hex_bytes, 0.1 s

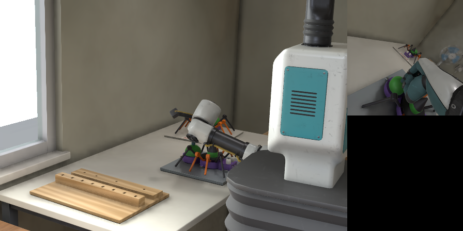R 92 581 1930, -8 94 33, 3 -33 94, 0, tips 21 44 81, 17 48 125, 6 44 74, -10 41 67, -23 39 60. Base. Camera 663, 1 24 97, 100 -3 0

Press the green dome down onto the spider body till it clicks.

7FB7F9815800800800FFF800800800800800800800800800800800800800800800800800800
